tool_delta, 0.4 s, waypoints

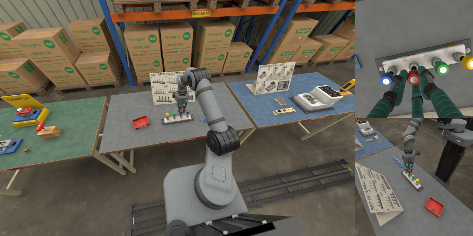R 34 764 653, 0 100 0, -76 0 -65, 26. Camera 880, 0 80 61, 100 0 0

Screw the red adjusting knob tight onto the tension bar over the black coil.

R500499510499500501495
